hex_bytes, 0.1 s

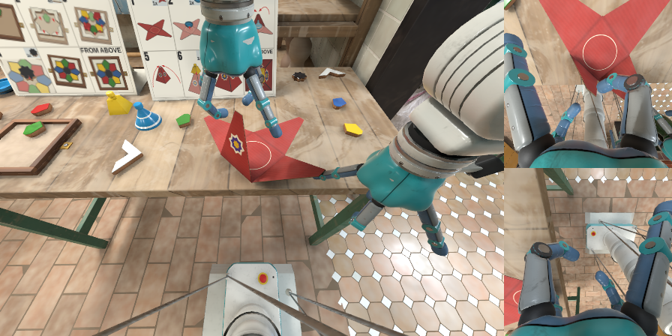R 186 268 107, 5 100 -4, -70 1 -71, 36, tips 0 -25 111, 96 0 109, 0 25 111, -90 0 114. L -29 186 256, -1 100 -1, 72 2 69, 36, tips 0 25 111, 96 0 109, 0 -24 111, -95 0 109. Base. Head 0 55. Camera 1160, 0 82 57, 100 0 0

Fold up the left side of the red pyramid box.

800800800800800800B658008008008008008008008008008008008008017FE897800800800B5F800800800800800800800800800800800800800800800800800
